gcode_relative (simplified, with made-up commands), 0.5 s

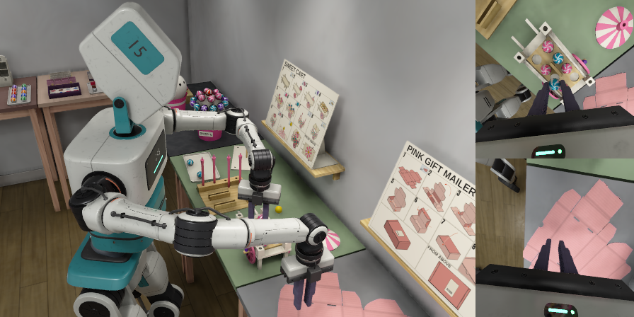R 583 -224 108, 0 0 -100, 89 45 0, 20. L 444 61 119, 0 0 -100, 99 -13 0, 30. Base. Camera 481 -1050 1054, -8 85 -52, 99 10 1

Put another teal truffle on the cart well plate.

T2 G91 G1 X1.5 Y1.5 Z-23.5 A0.0 B0.0 C0.5 S28.7
